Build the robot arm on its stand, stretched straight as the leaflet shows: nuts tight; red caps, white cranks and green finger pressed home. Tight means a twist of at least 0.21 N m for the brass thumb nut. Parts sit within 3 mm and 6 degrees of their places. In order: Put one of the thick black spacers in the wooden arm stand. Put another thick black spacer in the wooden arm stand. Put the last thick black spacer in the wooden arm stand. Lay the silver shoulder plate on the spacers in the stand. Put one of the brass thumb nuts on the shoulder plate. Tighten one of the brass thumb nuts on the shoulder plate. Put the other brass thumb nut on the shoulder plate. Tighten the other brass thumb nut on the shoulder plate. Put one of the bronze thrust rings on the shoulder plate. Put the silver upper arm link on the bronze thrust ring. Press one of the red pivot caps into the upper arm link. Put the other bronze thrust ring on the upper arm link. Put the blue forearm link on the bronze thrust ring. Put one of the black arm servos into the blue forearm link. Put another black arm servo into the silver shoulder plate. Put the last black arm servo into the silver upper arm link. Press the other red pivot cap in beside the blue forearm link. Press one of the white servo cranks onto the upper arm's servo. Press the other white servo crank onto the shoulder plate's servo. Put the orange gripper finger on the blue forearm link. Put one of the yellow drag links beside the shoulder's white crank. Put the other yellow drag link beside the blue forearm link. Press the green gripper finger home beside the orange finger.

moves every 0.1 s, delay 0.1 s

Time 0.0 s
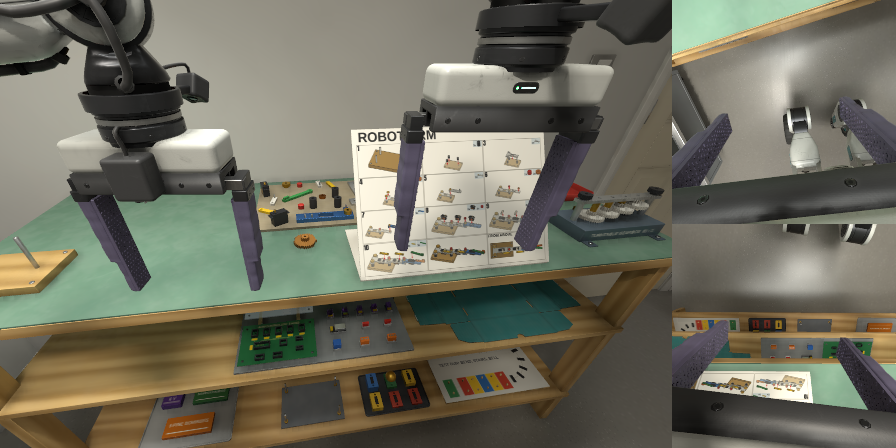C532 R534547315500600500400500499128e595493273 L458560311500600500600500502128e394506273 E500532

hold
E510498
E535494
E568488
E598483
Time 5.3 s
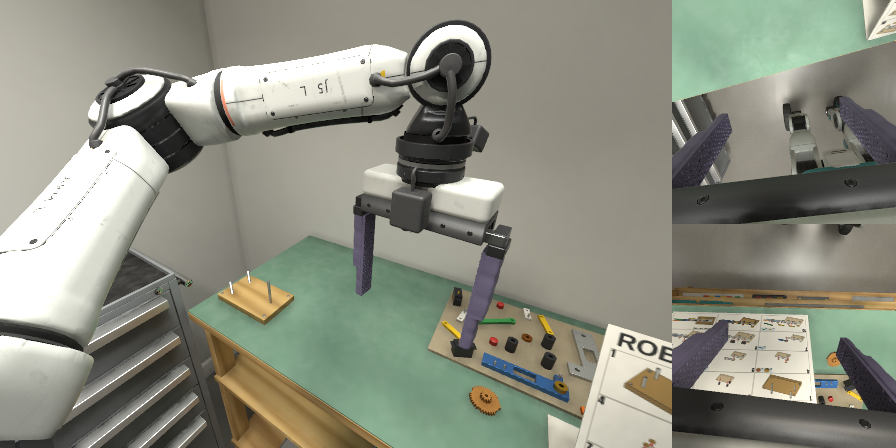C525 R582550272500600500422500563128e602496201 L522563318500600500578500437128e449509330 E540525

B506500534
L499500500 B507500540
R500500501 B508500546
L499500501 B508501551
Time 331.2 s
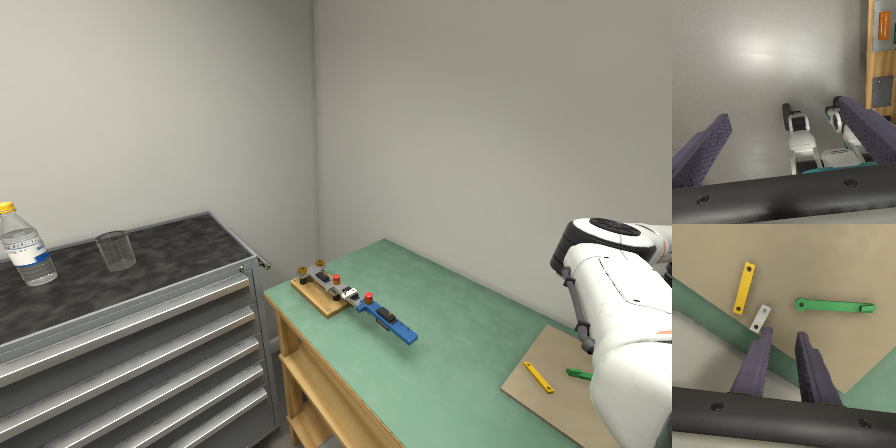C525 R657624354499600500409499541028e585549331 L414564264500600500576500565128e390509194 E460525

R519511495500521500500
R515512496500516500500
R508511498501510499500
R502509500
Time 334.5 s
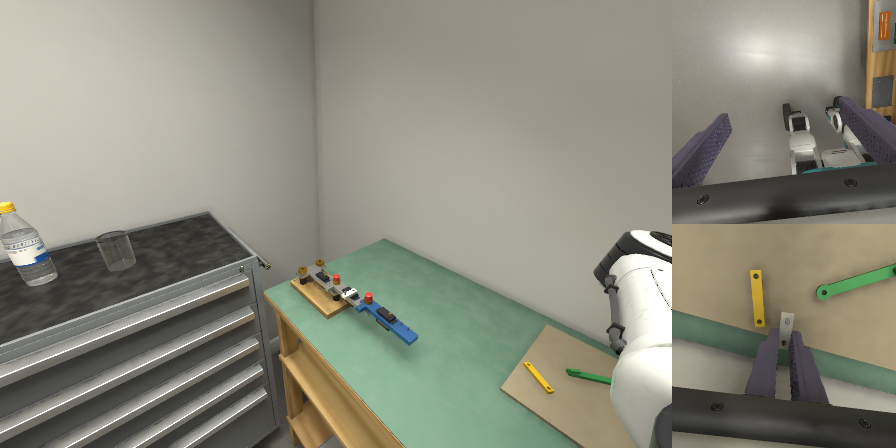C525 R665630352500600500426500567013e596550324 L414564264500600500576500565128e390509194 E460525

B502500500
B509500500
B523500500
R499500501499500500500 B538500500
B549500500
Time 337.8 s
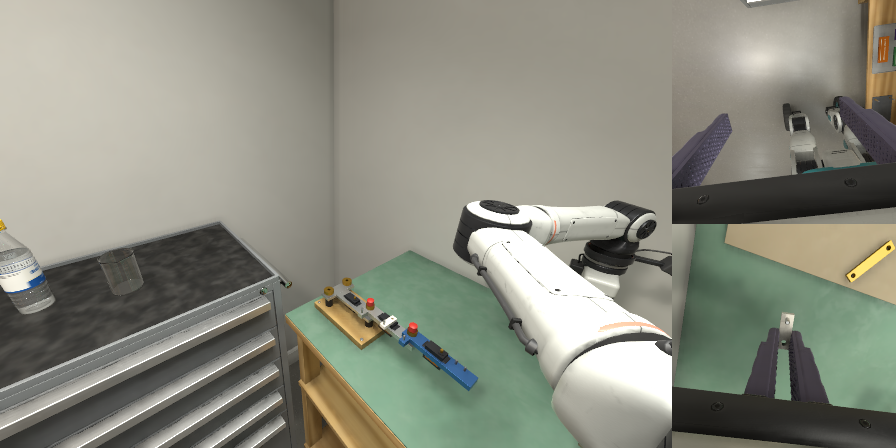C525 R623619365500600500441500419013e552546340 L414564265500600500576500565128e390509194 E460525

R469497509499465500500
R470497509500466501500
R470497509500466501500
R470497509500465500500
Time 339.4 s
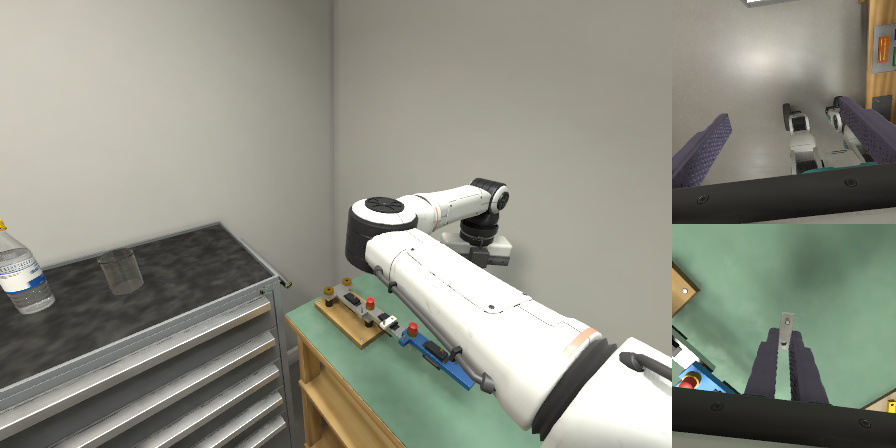C525 R569613380500600500600500493013e512542331 L414564264500600500576500565128e390509194 E460525

R470497509500465500500
R470496510500465501500
R469496510500466501500
R469497509500466501500
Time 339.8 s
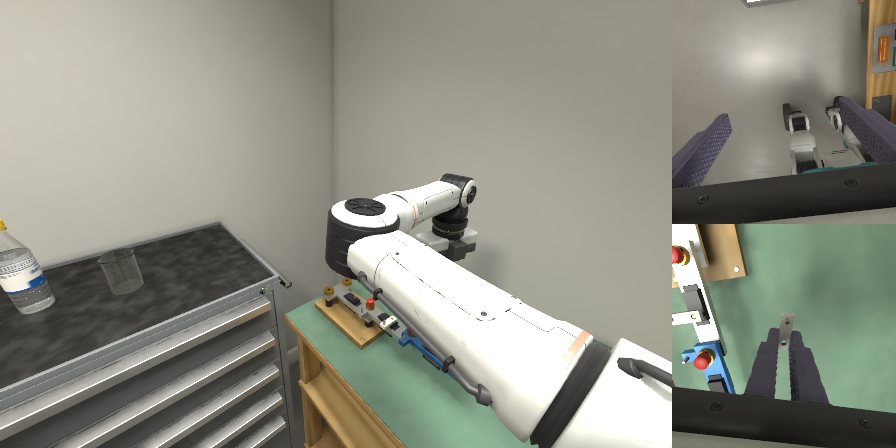C525 R555611384501600500590500544013e506541327 L414564264500600500576500565128e390509194 E460525

R470497509501466500500
R470496509501466500500
R470496509500465500500
R470497509500465500500
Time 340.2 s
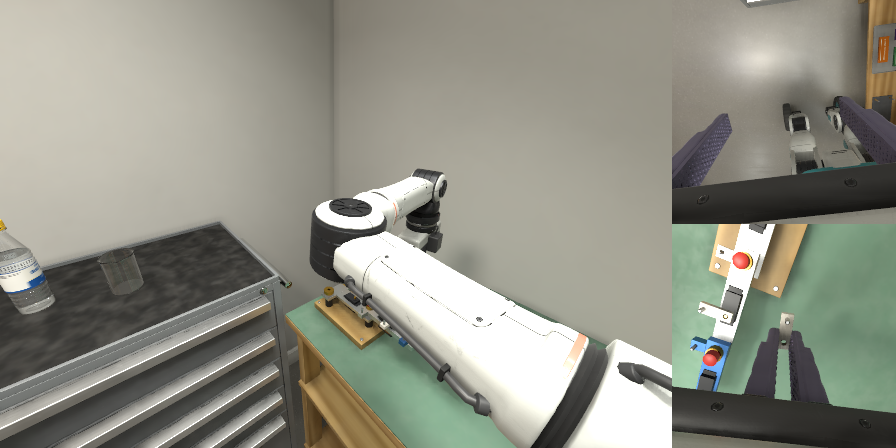C525 R542610388500600501555499583013e501540324 L414564264500600500576500565128e390509194 E460525

R470498509500466501500
R469499509500466501500
R469501509500466500500
R470504510500466500500
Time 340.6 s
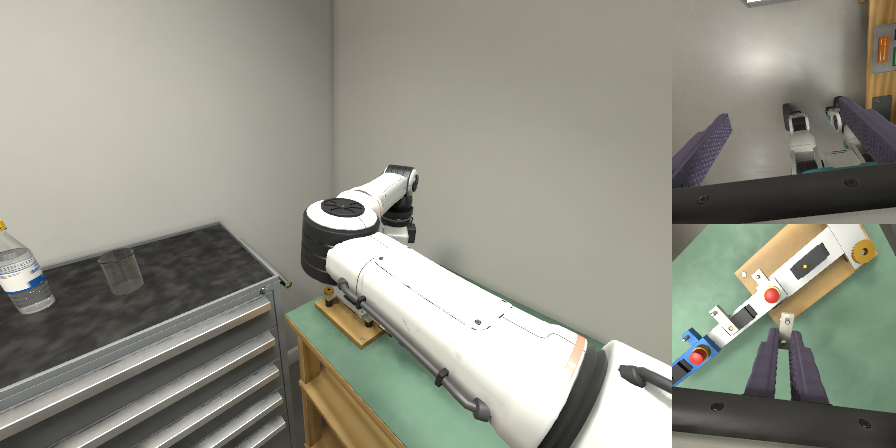C525 R528609391500600500505500600013e499539322 L414564265500600500576500565128e390509194 E460525

R470506509500466500500
R473508508501469501500
R476510507501473501500
R482514506500479500500
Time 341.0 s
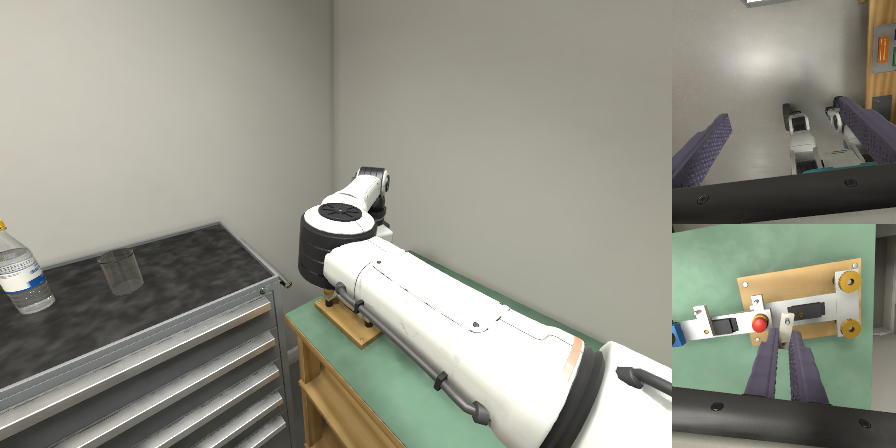C525 R515611395500600500456500590013e499541321 L414564264500600500576500565128e390509194 E460525

R488517505500486500500
R494516502500493501500
R498512500
R500506500
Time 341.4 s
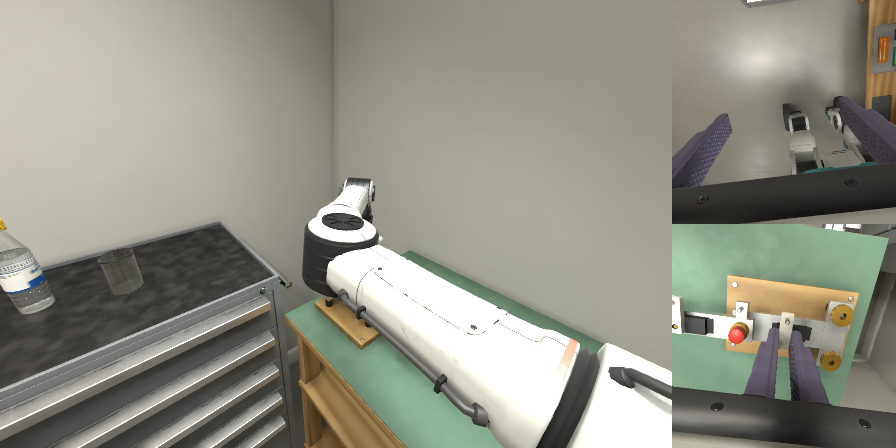C525 R509618397499600500436500577013e500544322 L414564264500600500576500565128e390509194 E460525

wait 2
R500500500
hold
R500500500500499499500
R500500499
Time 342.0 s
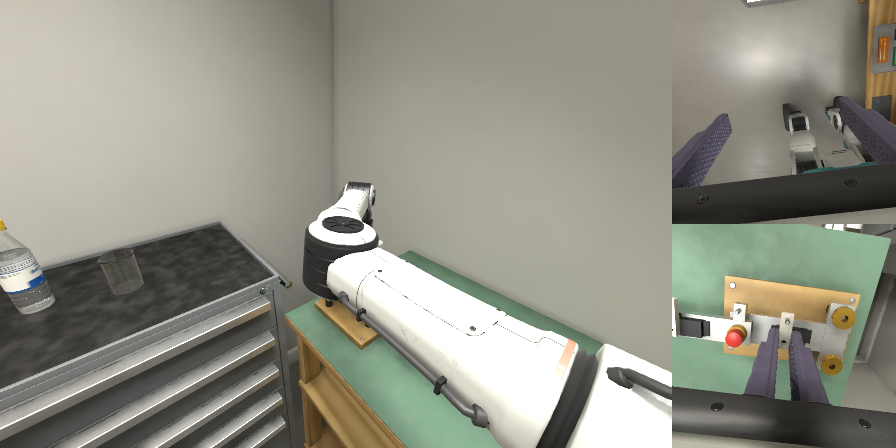C525 R509619397499600500437499577013e500545322 L414564264500600500576500565128e390509194 E460525

R500500499500500500500
hold
hold
R500503500
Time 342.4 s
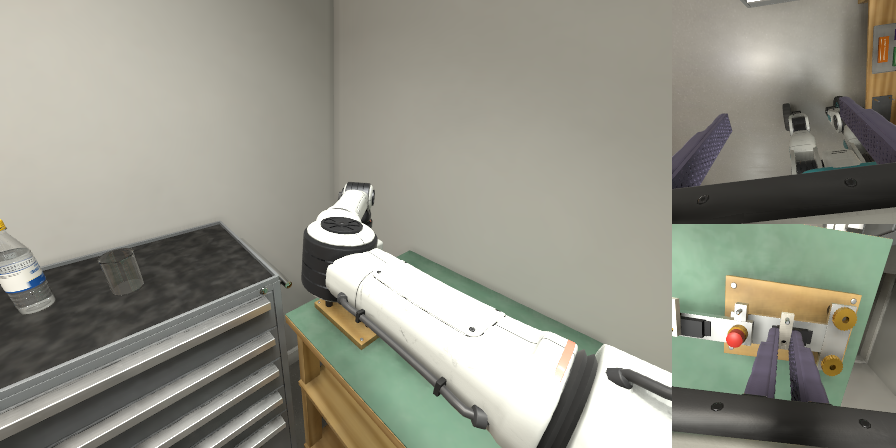C525 R509619397500600500436500577013e499545322 L414564264500600500576500565128e390509194 E460525

R500506500
R500507500500501500500
R500505501
R500504501
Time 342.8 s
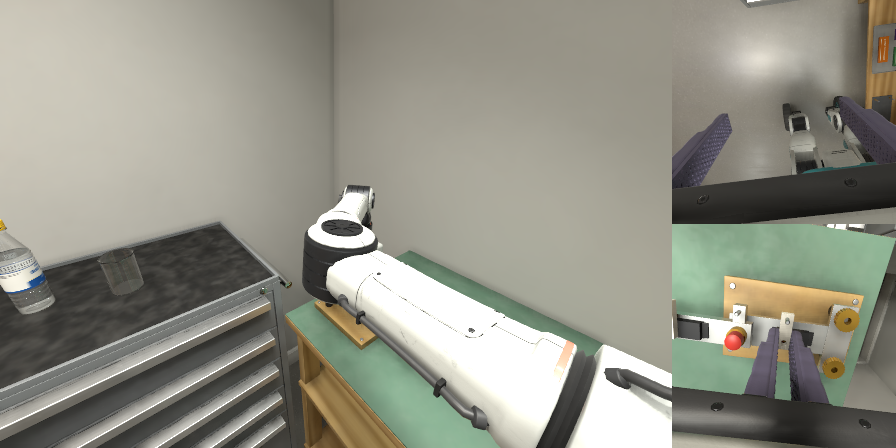C525 R509621397500600500437500577013e499546322 L414564264500600500576500565128e390509194 E460525

R500504500
hold
hold
hold
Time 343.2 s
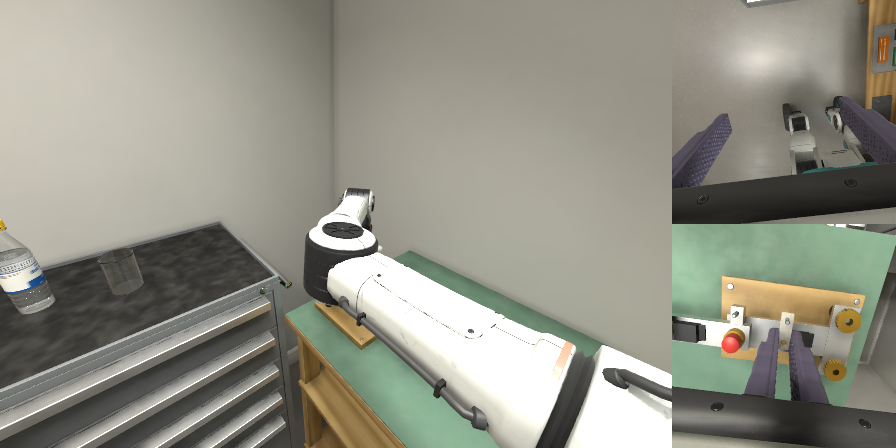C525 R509623397500600500437500578013e500547322 L414564264500600500576500565128e390509194 E460525

R500503500
R500507500
R500510500
R500514500
R500516500
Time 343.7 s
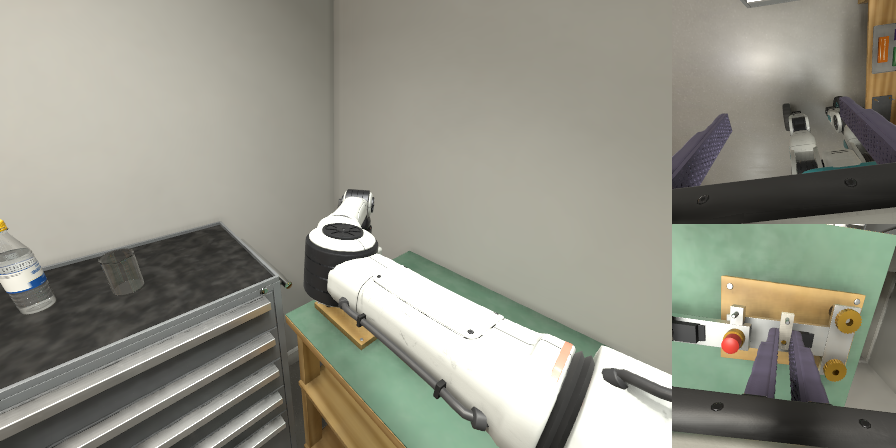C525 R509623397500600501437499578013e500548323 L414564265500600500576500565128e390509195 E460525

R500516500
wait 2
R500512500
R500508500
R500502500
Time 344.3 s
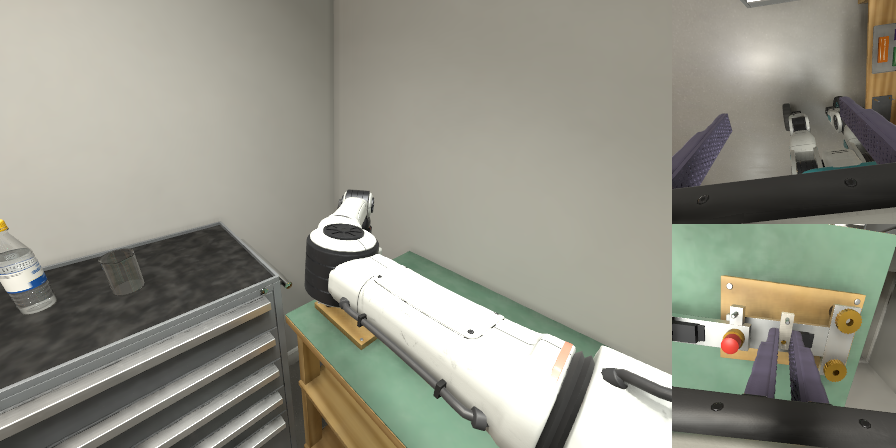C525 R509623397500600501437499578013e500548323 L414564265500600500576500565128e390509195 E460525

R500497500
R500494500
R500493499
hold
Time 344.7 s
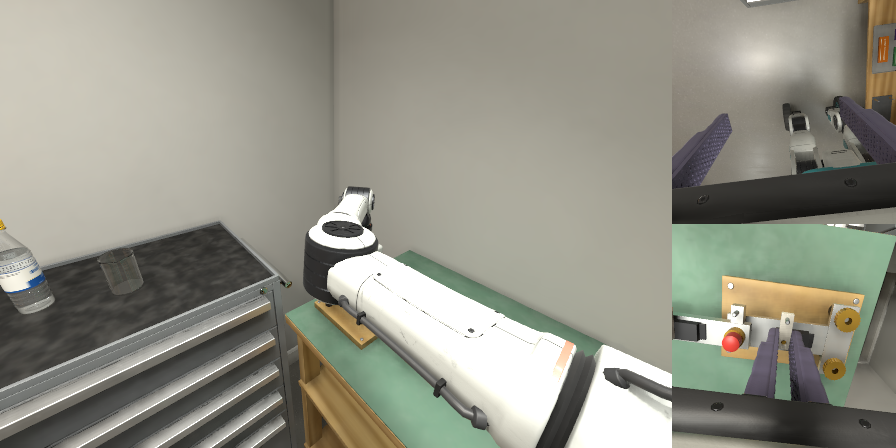C525 R509622397500600500437500578013e500547322 L414564264500600500576500565128e390509194 E460525

hold
hold
R500503500
R500507500500500500510
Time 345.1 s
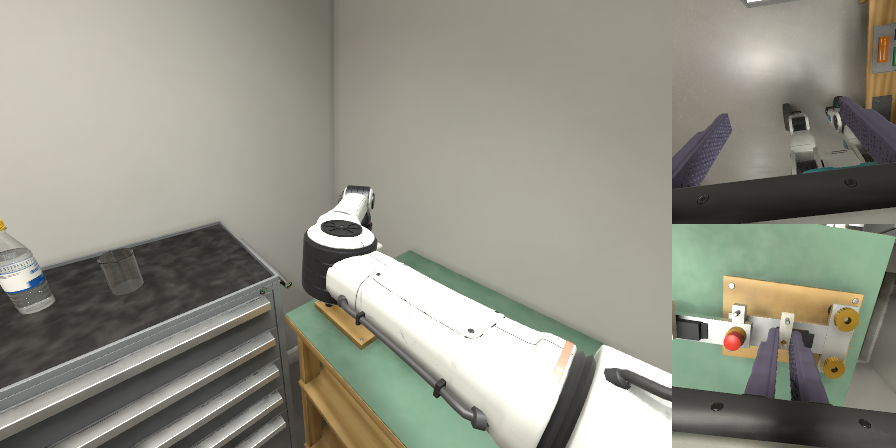C525 R509621397500600500437499577013e499546322 L414564264500600500576500565128e390509194 E460525

R500506500500500500509
hold
hold
R500499500
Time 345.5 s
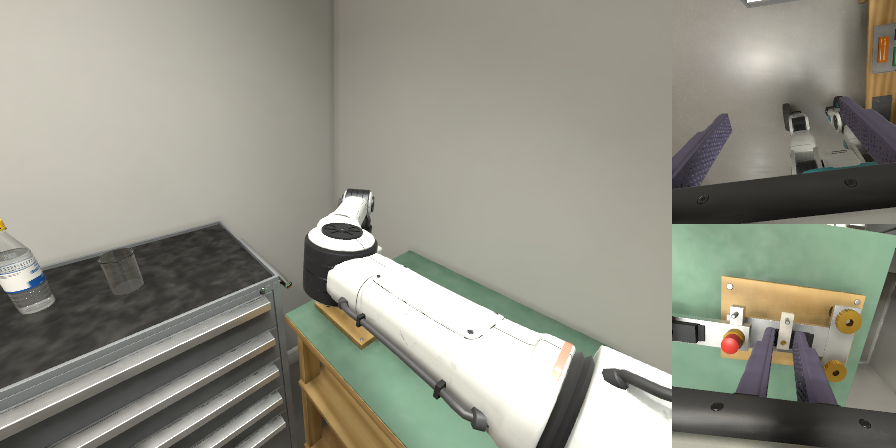C525 R509623397500600500437499577022e500547322 L414564265500600500576500565128e390509194 E460525

R500492500
R501484499500501500500
R508477495500509500500
R517473490500519500500
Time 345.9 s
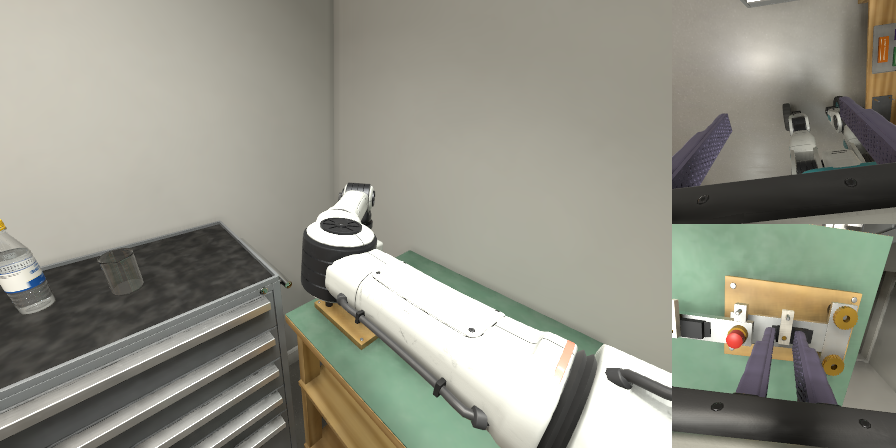C525 R510619396500600501439499579022e499545322 L414564264500600500576500565128e390509194 E460525

R525478485500527501500
R530487482499532501500
R532493481499534500500
R531496481498534500506
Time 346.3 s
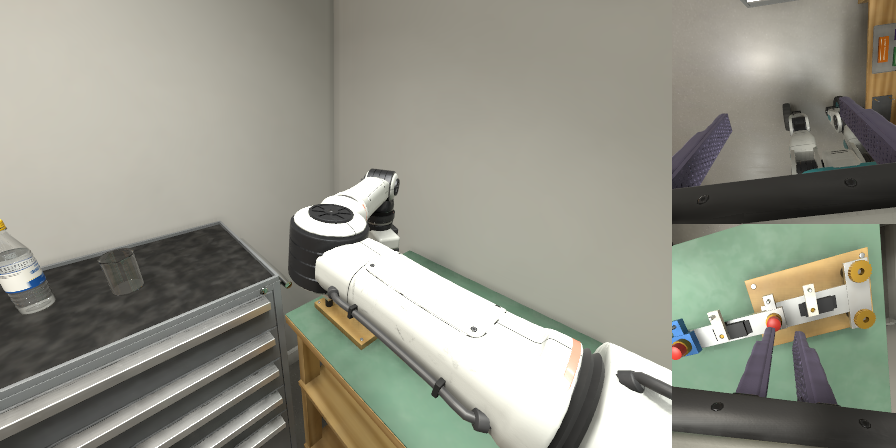C525 R522610390499600501477499597022e496540319 L414564264500600500576500565128e390509195 E460525

R531499481498534500500
R531501481499534499500
R531502480499534499500
R530503479499534500500
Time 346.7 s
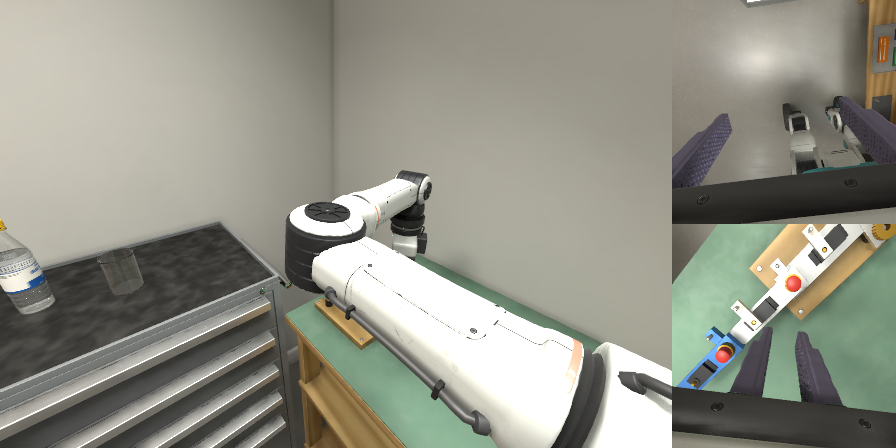C525 R535610381499600500529500596028e495539318 L414564264500600500576500565128e390509194 E460525

R530503479499534500500
R530503480498534500500
R530503480498534500500
R529503479498533499500
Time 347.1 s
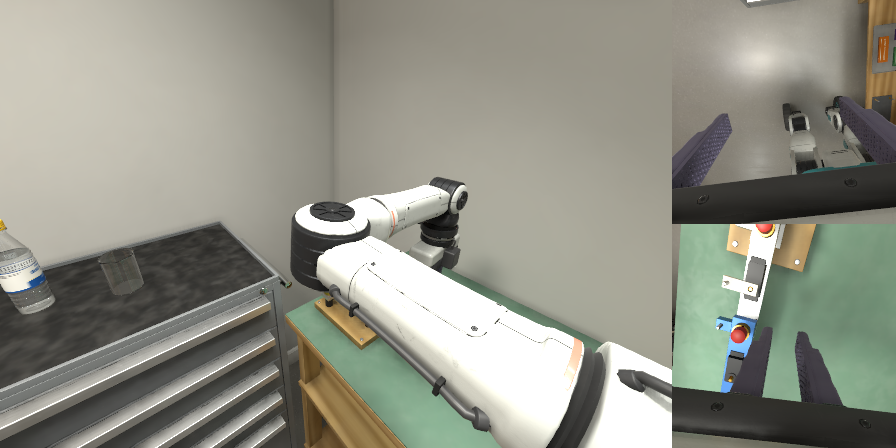C525 R549611373498600499573502568028e497540320 L414564264500600500576500565128e390509194 E460525

R529503478499533499500
R529503478499534499500
R529503478498534500500
R529503478498534500500
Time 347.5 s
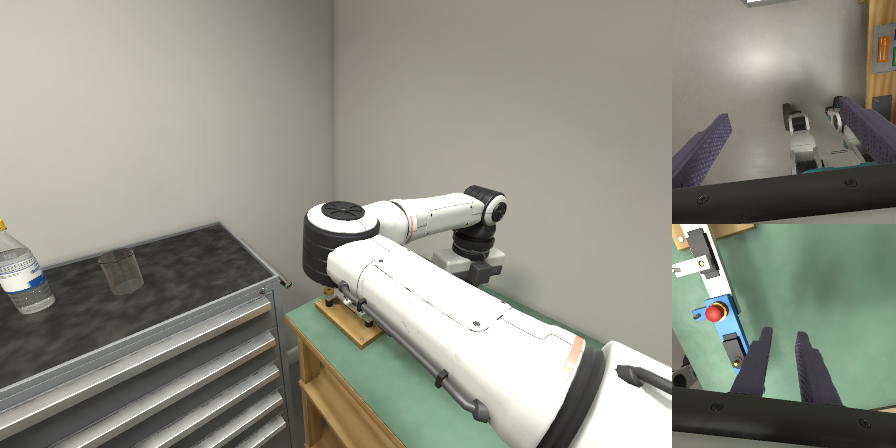C525 R562612363498600499597502523028e500540322 L414564265500600500576500565128e390509195 E460525

R528503478498534499500
R527503477498534499500
R527503477499534499500
R528503477499534499500
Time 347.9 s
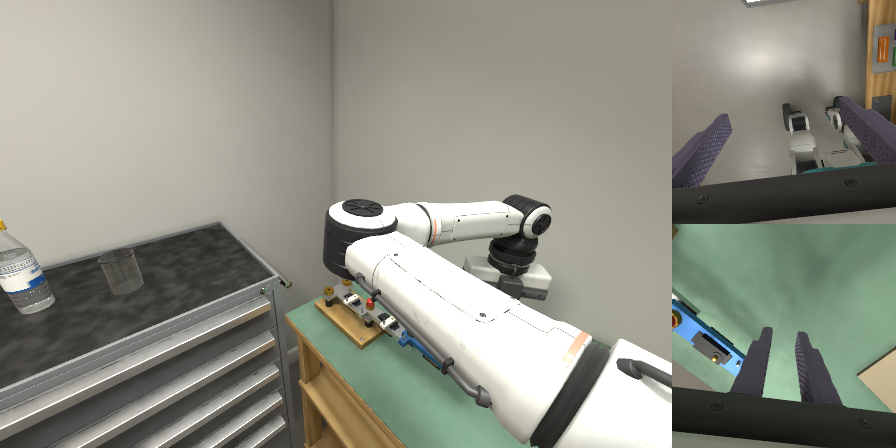C525 R574614353497600498596502471028e506541327 L414564264500600500576500565128e390509194 E460525

R528503477498534499500
R527503476498534500500
R526503476498533500500
R526503476498533499500
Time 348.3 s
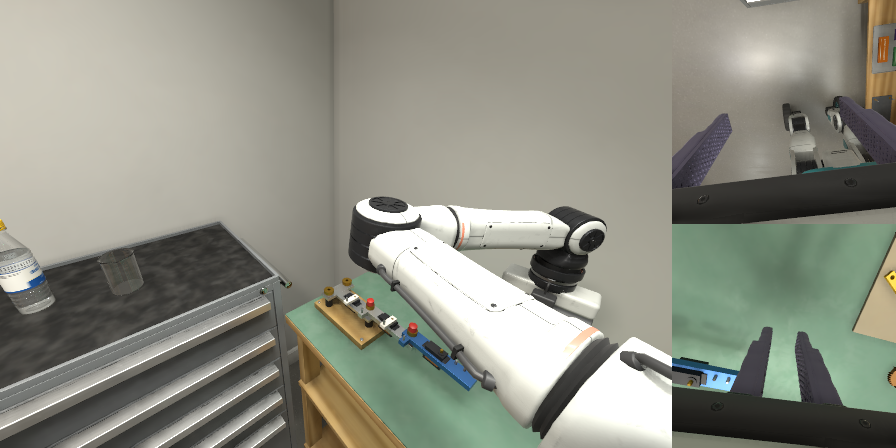C525 R586615343496600497568501427028e514542332 L414564264500600500576500565128e390509194 E460525

R526503476498534498500
R526503476498534499500
R526503475498534499500
R526503474498534499500
